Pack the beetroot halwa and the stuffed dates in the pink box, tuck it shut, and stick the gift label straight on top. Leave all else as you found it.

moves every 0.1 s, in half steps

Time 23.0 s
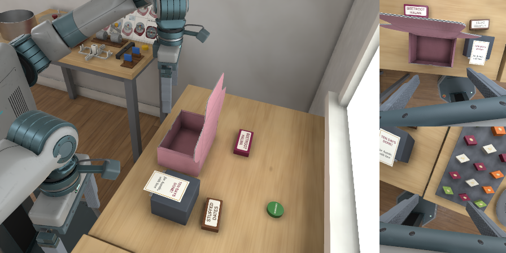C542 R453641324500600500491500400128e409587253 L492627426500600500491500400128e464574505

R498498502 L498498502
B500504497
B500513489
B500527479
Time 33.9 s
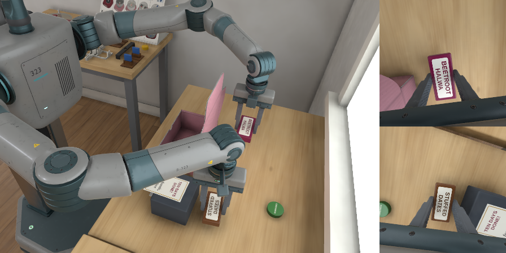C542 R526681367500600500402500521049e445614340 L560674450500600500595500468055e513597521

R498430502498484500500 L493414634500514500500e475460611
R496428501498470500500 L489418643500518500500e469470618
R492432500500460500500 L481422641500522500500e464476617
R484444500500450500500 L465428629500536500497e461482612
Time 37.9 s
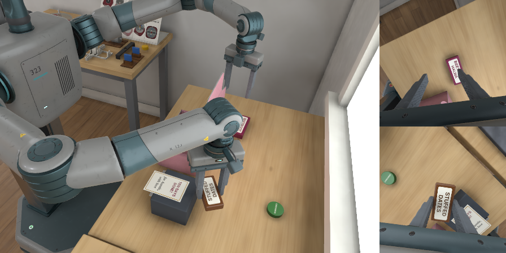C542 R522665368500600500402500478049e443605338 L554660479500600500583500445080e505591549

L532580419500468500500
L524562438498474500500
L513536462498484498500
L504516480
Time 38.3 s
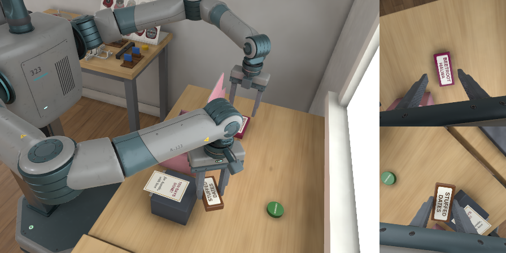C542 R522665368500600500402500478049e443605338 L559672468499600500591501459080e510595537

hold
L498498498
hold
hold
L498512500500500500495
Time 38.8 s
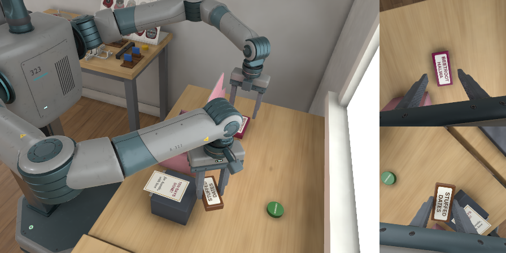C542 R522665368500600500402500478049e443605338 L560673467500600500592500460080e510596537

L498528500
L498556502
L498576502502498500495
L498578500
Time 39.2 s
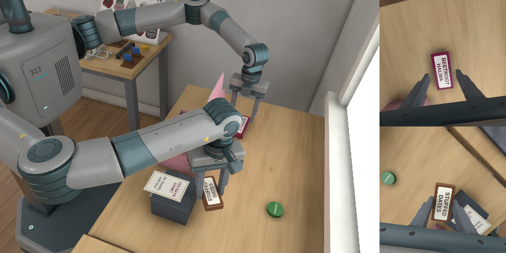C542 R522665368500600500402500478049e443605338 L560680467500600500592500460070e511599536

L498568500500498500496e510532484
L498544500e507522489
L498526500500500498495
L498510500
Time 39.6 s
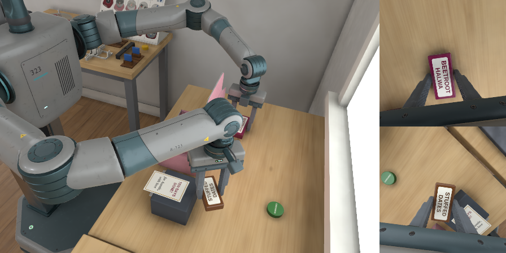C542 R522665368500600500402500478049e443605338 L560689467499600500592501461061e512603535

L498504500500500500495
hold
L496498499500500500495
hold
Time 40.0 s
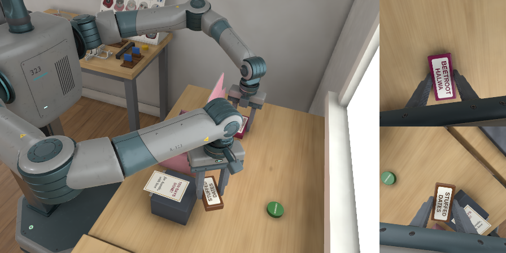C542 R522665368500600500402500478049e443605338 L560690467500600500592500461055e512604535

L496494499500500500495
R494498501500494500500 L498482500
R489496502500488500500 L498466502
R481496502500478500500 L501438506
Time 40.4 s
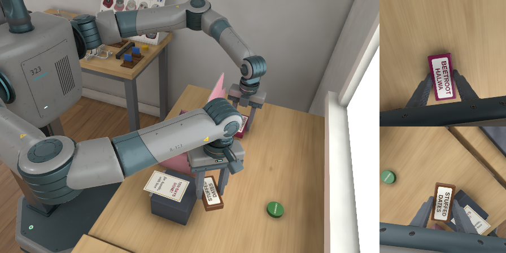C542 R522665368500600500403500476049e442605338 L560689467499600500592501461055e512603535

R473494502500470500500 L500418518500504498500
R469494503500464500500 L500412547500508498500
R467494503500460500500 L491422578500514500500e476468562
R469494503500460500500 L478440608500520500500e465478593
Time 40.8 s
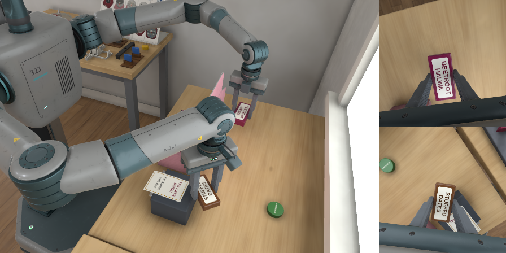C542 R518665369500600500409500458049e440605334 L560676473500600500590500457055e509598542

R468494505502458500500 L458456622500526502500e458486607
R469492503502460500500 L437466615500536500500
R469492503502460500500 L418470590502544502500
R469494503500460500500 L401472548502558500500
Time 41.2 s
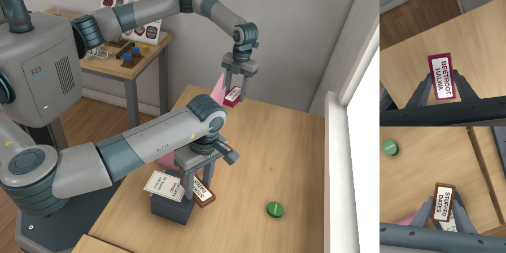C542 R513664370500600500421500438049e437606331 L552670492501600500581499442055e501596561

R467494503500458500500 L393474503502570500500
R467496503500458500500 L386476452502582500500e495488503
R467494503500458500500 L382478412502592502500e514478466
R469494503500460500500 L385478384502598502500e529472435
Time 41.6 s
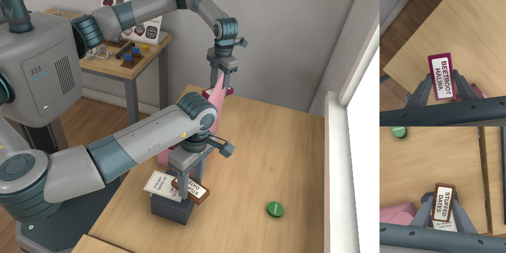C542 R508663371500600500438500421049e434606328 L535667489501600500550500413055e498595566

R469494501500460502500 L388478370500600502500e538474414
R469494503502460502500 L394478368500600502500e540476402
R470494506502462500500 L401480373500598502500e539480398
R474494505502468500500 L418484398500582502500e531482408
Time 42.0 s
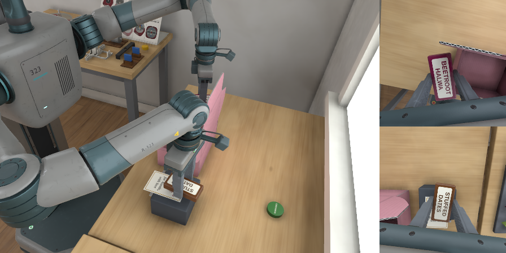C542 R504663371500600500457500410049e432606326 L518664468501600501495501400055e504590552

R479496501500476500500 L439488425500560502500
R487496501500486500500 L464492457500534502500
L482496480
hold
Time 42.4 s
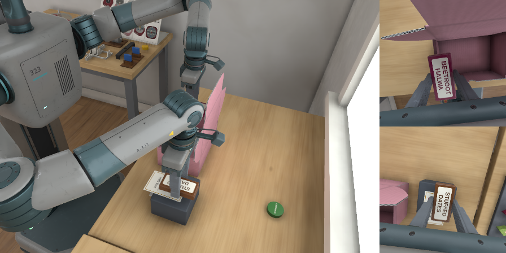C542 R501662371500600500467500405049e431606325 L510662458500600501469501405055e506588543

L497496497498502500500
hold
hold
B497502500
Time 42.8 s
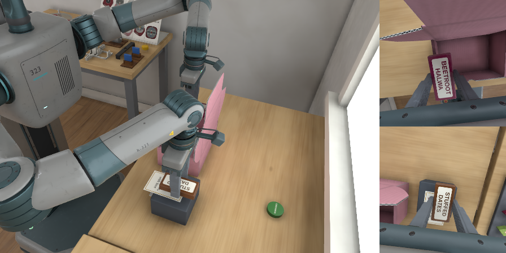C542 R501662371500600500467500405049e431606325 L510662458500600500468500405055e507589543

L498498502 B488508499
B475516498
B463525498
B454531498
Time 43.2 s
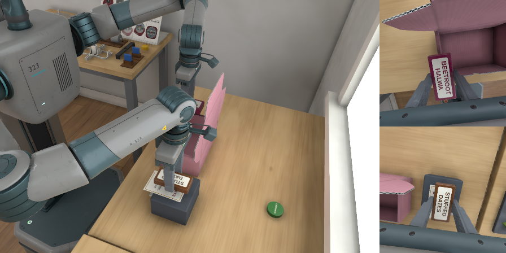C542 R495663379499600501467501406049e424606333 L504663466500600501467501405055e501588551

B450533497
R500498502498500500500 B450532497
B455529497
B464524498
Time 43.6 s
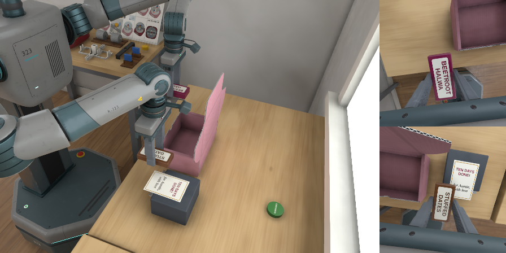C542 R483662398500600500466500406049e411606354 L492662484500600500467500406055e489589571

B476516498
R501502496 B489508500
L499498494502500500500
L499498494
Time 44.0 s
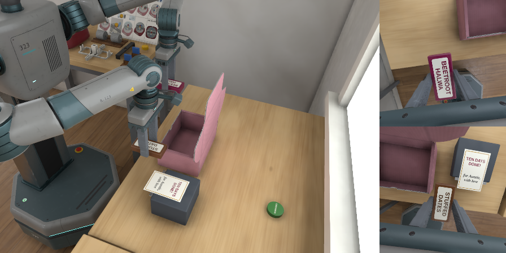C542 R477662406500600500466500406049e406606360 L487662493500600500467500406055e485589577

hold
hold
hold
hold
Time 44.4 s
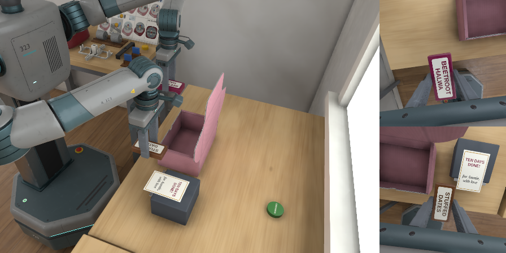C542 R477662406500600500466500406049e407606360 L487662492500600500467500406055e485588577

hold
hold
R500498500 L508496481
R502496498 L519496459
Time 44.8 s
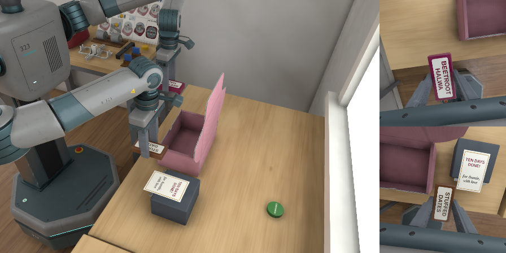C542 R478662405500600500466500406049e406606360 L488662492500600500467500406055e485589576

R509496498 L540496423
R515498495 L557498392
R518498494 L568498370
R520498494 L574498361e516506354
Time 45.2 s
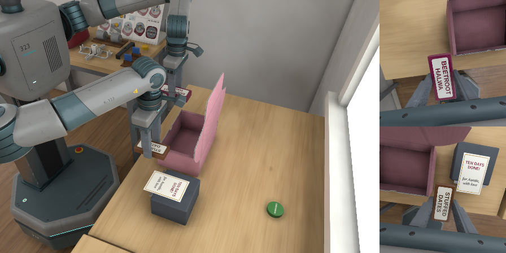C542 R480662405500600500466500406049e408606361 L496662477499600501466500406055e489589561

R518498494 L575498359e507506348
R517496496 L574498361
R517498496 L567512376
R519496496 L557530394
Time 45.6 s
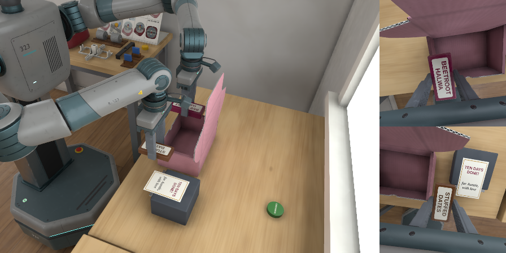C542 R483662404500600500466500406049e410606363 L508663454499600501467501406055e489591537

R521498497 L538562429
R521496497 L526588459
R519496496 L514604485e506562473
R519496496 L505606495498500498500e507562487
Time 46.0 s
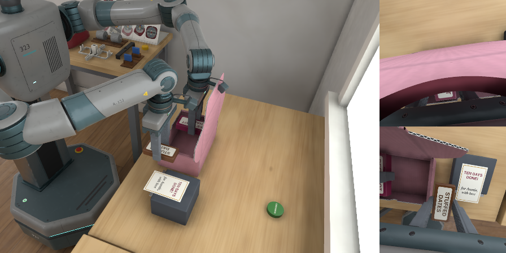C542 R487662403500600500466500406049e412606365 L513675444499600501467501406055e489599526

R519498496 L502588500e506552493
R519498496 L498564500e504542493
R519498496 L500538502e502526492
R520496494 L498518502e500514492
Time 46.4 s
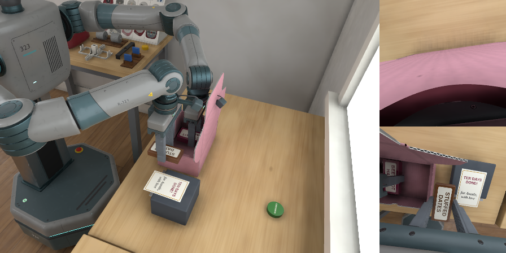C542 R490662402500600500466500406049e414606367 L514688444500600500467500406055e490606525

R519496496 L498506502
R519498496 L498502502500500500513
R517498498
R515498497 L498494502
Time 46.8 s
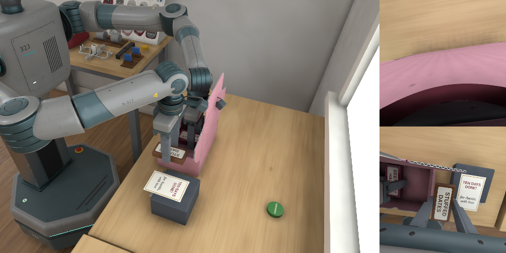C542 R494662401500600500466500406049e416606369 L514689444500600500467500406068e490606525

R511498498500500498500 L498478502
R506496499 L496454501
R502496500 L493416503
L493384505498502500495e492442506
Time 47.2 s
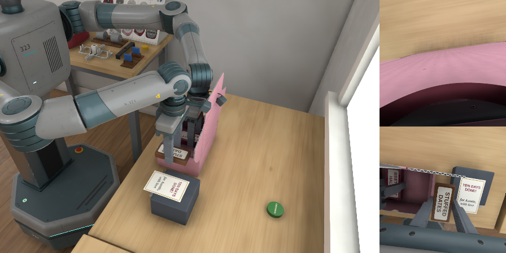C542 R496662401500600500466500406049e416606370 L514684444500600500467500406068e490603525

R501496506 L497366516496510499500e492434525
R506498518 L503366533493520496495e496436546
R519498551 L511378560485538493500e501446588
R532500585 L520392584480556489495
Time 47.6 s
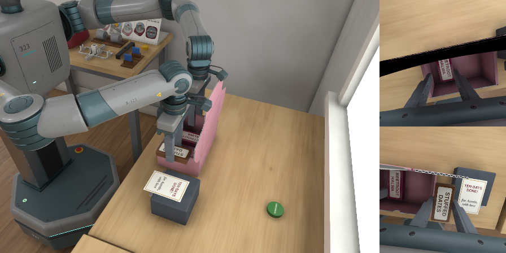C542 R497662403500600500466500406049e418606372 L514662448502600496458498409058e489592533

R541504610 L526402602474570488500
R542516614e560506587 L530408611472578488495
R533542589 L533418602470580487500
R522570558 L536428586471580485495
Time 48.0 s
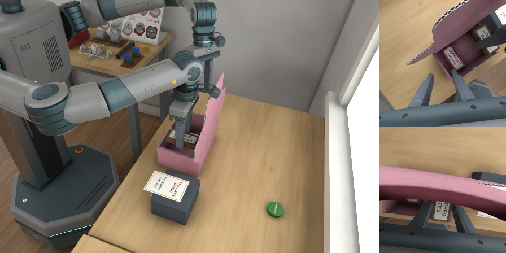C542 R504665420500600500466500406049e427607384 L519647465504598479425489435048e489590559

R512596527 L542444561471580485500
R506608508 L549458538471580485495e498536553
R502600500 L557474513471582485500e504540517
R500582500 L562486497471582485497
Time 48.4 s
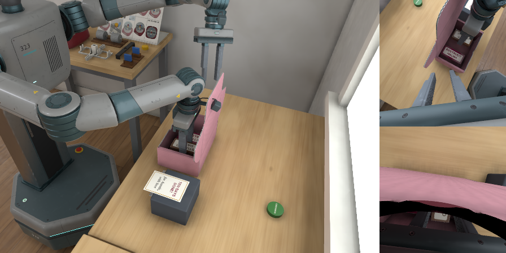C542 R506682424500600500466500406049e429616387 L527640473498593462403489477038e488596572

R498554500 L565494486469580485500
R496532499 L562498481471576485500
R496514499 L551500485474564486500
R496504499500500500513 L536500487482548488500
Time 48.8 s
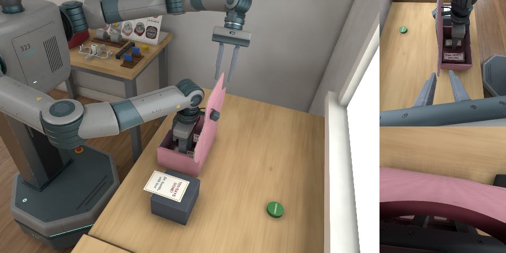C542 R506689424500600500466500406049e429621387 L538639471485586451402496522035e491603565

L518498494490528492500
hold
hold
R498496500
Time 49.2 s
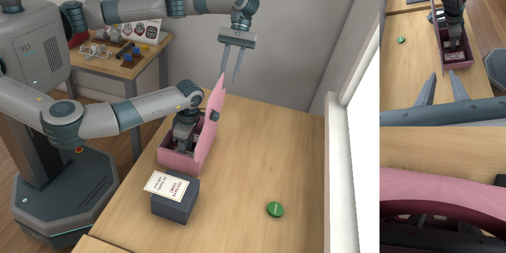C542 R506689424500600500466500406062e429621387 L540639470482584449406500534035e492604561

R498490500
R496476499
R494440501e503464505 Le502500490
R492402500500498500500e503444505
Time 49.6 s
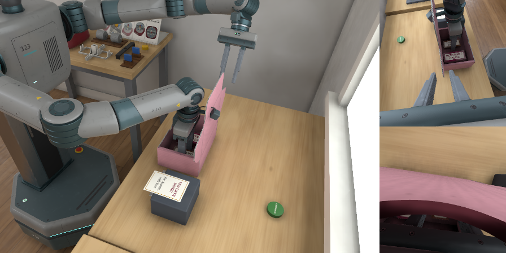C542 R506687424500600500466500406062e429619387 L540639470482584449406500534035e492604561

R489370495500494500500e498426502
R485360486500486500497e494424499 L496498499
R477362466502466498500
R468368444503444497497
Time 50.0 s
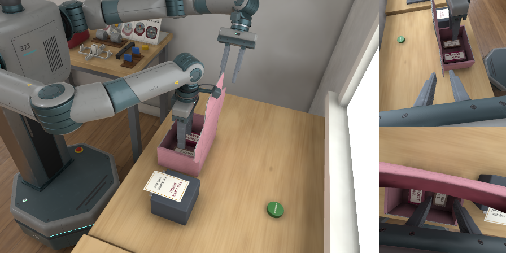C542 R505668423500600500471500404059e427607385 L540639470482584449406500533035e492604561

R461376419503424497500
R459384409503412495497
R469400409503404495500
R484416415501400494497e475462476
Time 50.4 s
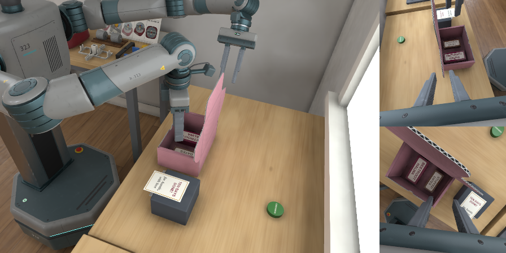C542 R499648410503600502512502401053e419598376 L540639470482584449406500534035e492604561

R510438426501396494500
R533458436501396494497
R555478449501398494500
R565492457501404494497
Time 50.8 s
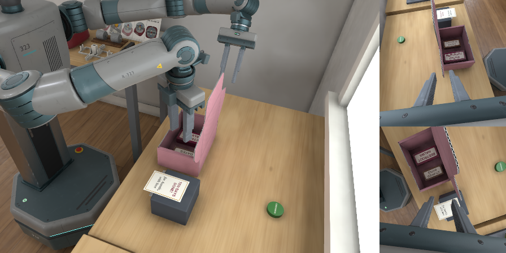C542 R502638397503600506570502428047e420594377 L540639470482584449406500533035e492604561

R563500467501416494500
R553502475499434494497
R533502483499456496500
R514500491499476496497
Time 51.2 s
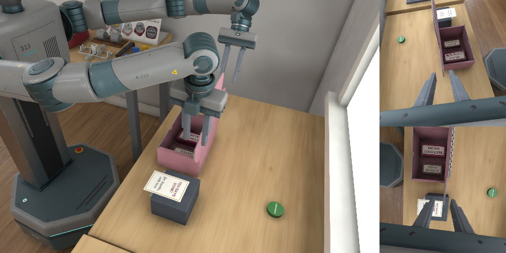C542 R512638393502600509593501462041e427593390 L541639470482584449406500533035e492604561

R503500497
R498500500498498498497
R496500499
hold
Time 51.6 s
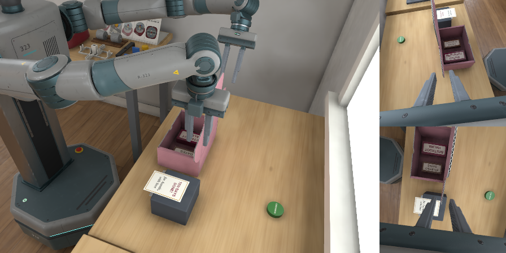C542 R513638392503600509594500466035e428593392 L540639470482584449406500533035e492604561

hold
hold
R494500501
R492500500
hold
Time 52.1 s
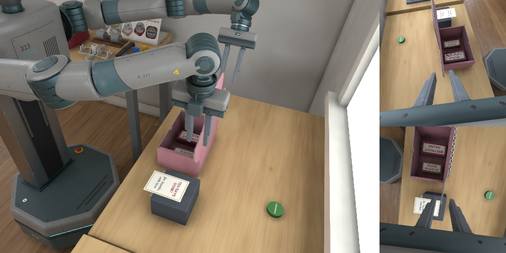C542 R513638392503600508594500466035e428593391 L540639470482584449406500533035e492604561

hold
hold
R495504503 L497502497
R495512503 L494510492
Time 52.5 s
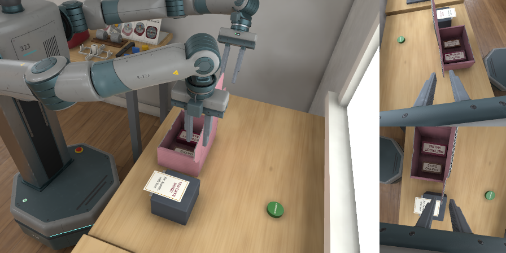C542 R513638392503600508594500466035e428594391 L540639470482584449406500533035e492604561

R495526505 L491520486
R495536505 L488528481
R495538505 L488530479
R495532505 L490526481500502502500
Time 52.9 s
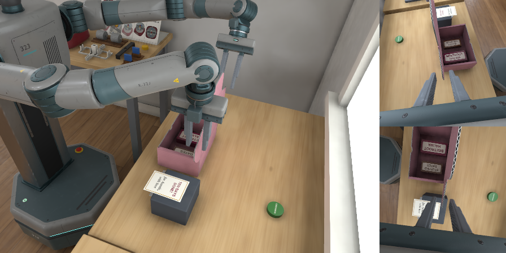C542 R513644393503600508594500466035e427597388 L539644467482584449406500534035e492606561

R495520503
R495508503500500500465 L495506495498500500465
L496500499e501498496
Re507492514
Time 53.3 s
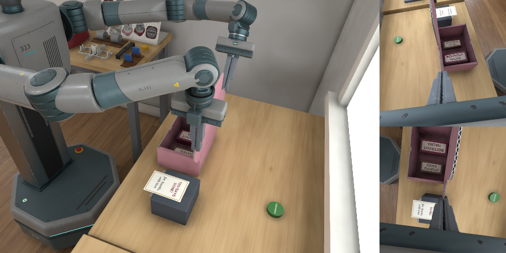C542 R512646393503600508594500466002e427599387 L539646466482584448406500534002e492608560

L496498501500500500500
hold
R491498502500508500500 L494498501500492500500
R487498505500520500500 L487498501500480500500
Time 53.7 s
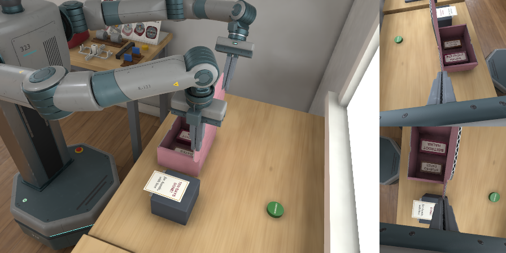C542 R512646393503600508593500464002e427598387 L539646466483584448405500532002e492607561

R479498510500540500500 L477498503500460500500
R472498516500558500500 L467498503500442500500
R469498522500572502500 L459498501502428500500e477474583
R465498527502582502500 L453498498502420502500e479464567
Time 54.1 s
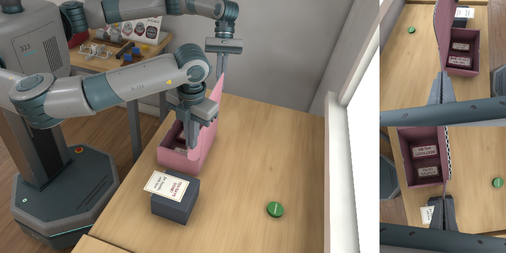C542 R508646396506600506577499437002e423599380 L534646467501584445400501499002e490606573

R468498532502586502500 L453498491502416502500e482456543
R472498535500586500500 L452498485500416502500e488456516
R478498536500586500500 L455498482500416502500e494452490
R481498539500586500500 L458498476500418502500
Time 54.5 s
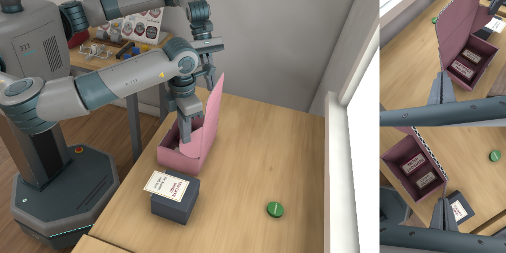C542 R505646400508600503544499410002e419598375 L528646466524584450409500458002e487598580

R485498540502586500500 L459500472500418502500e512472437
R486500542500588498500 L460500468498416498500e518482410
R490502545501590494500 L460502467497412495500
R488506544499584485500 L460508467492416488500
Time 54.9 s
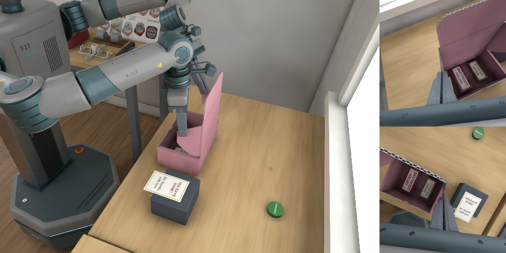C542 R503646407511599498496499400002e419598375 L522646461545583466440501420002e488593569

R485512542499576477500 L461514471487424483500
R478520536496560464500 L459524481482442469500
R469530530492542453500 L459532491479460458500
R462540522488524444500 L459542501477478448500
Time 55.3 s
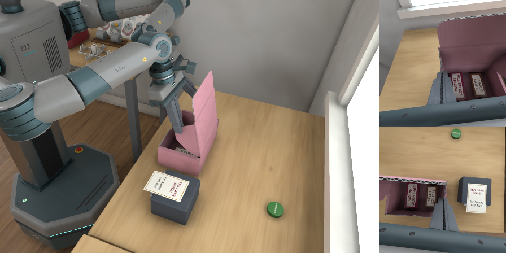C542 R500650414530594487458501409002e415599371 L514650458571568480475498403002e490593553

R459546518484510441500e450534438 L459550507476490441500e513562450
R460552514481502440500e456542447 L464554513479498440500e513574450
R463552510480496442500e466550458 L468554513481502440500e510580447
R470550508478492450500e478556470 L475550513486506446500
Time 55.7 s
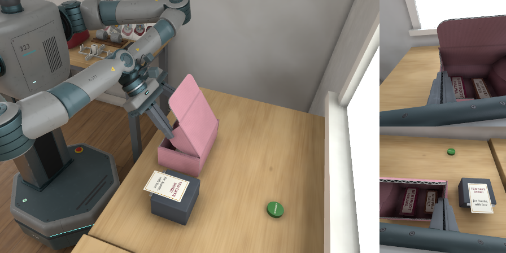C542 R494657416557579477457505410002e408605362 L509658459588541474474494404002e492604545

R477544503479490456500e482556478 L481544512490508453500e507584469
R481534502482490469500 L487532511496508464500e502572482
R487522501488492479500 L492522508499506475500e500552490
R491512502 L495510505
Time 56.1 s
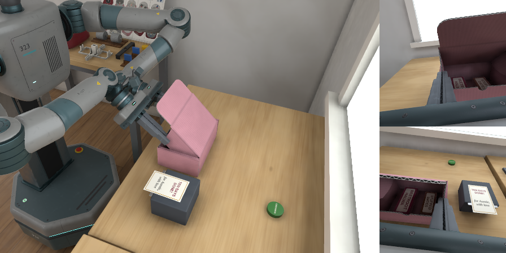C542 R491664416574561473464503407002e406612359 L507664461593517468468497405002e493616541

R496506501497498495500 L497504503
R496502501 L498500502500500498500
hold
hold
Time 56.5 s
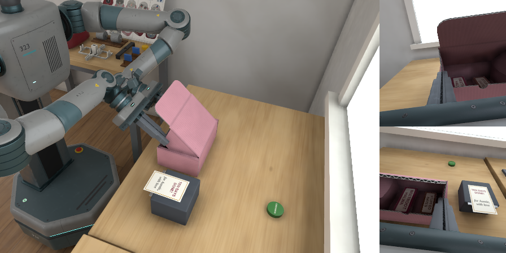C542 R491664416575560472464502407002e405614358 L507665461593515468468497405002e493617540

hold
R498498502500500500500
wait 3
R498498500500500500514
R498498502
hold
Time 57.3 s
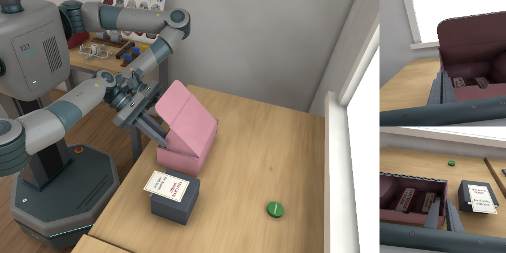C542 R491664416575560472464502407016e405614358 L507665461593516468468497405002e493617540

R500498500502500500500
R498496502
R485486505
R470474508
